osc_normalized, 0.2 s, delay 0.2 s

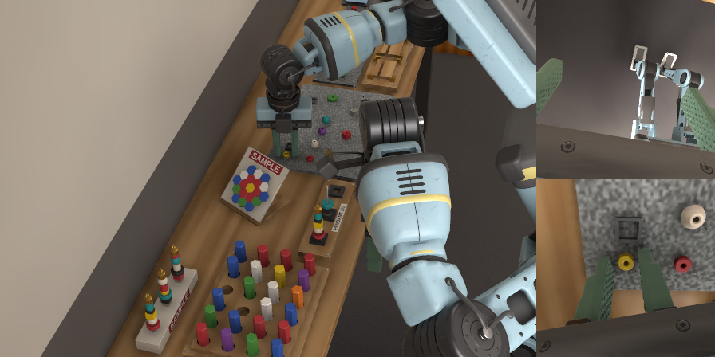R 650 -150 845, 0 0 -100, -97 -25 0, 24. L 355 293 1093, 0 0 -100, 0 -100 0, 110. Base. Camera 187 1230 2040, 26 -71 -66, -95 -30 -5

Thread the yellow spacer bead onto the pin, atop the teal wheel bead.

[-0.001, 0.000, -0.003, 0.001, 0.001, -0.010, 0.57, 0.000, 0.000, 0.000, 0.000, 0.000, 0.000, -1.00, 0.000, 0.000, 0.000]
